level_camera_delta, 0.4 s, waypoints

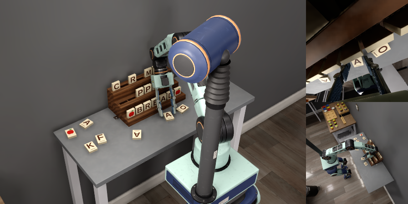R 73 1216 1466, 16 86 -48, 95 0 32, 53. Base. Camera 1245, 0 62 78, 100 0 0

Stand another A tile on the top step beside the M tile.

R499503501501500500477 B500500500
